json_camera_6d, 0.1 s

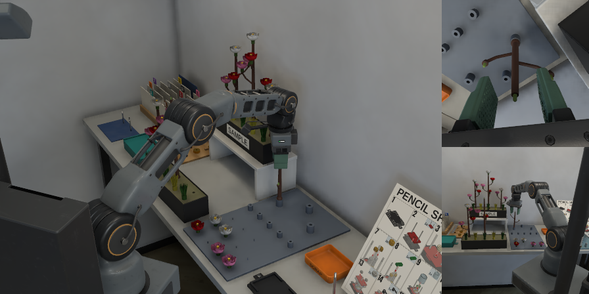R 174 37 1682, 3 88 48, 1 -48 88, 48. Camera 1816, -3 -88 -48
{"arm": {"position": [0.174, 0.037, 1.682], "rotation": [-0.999, 0.024, 0.028, 0.014, -0.478, 0.878], "gripper": 0.048}}

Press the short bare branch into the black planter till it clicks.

{"arm": {"position": [0.174, 0.054, 1.692], "rotation": [-0.999, 0.024, 0.028, 0.013, -0.478, 0.878], "gripper": 0.048}}
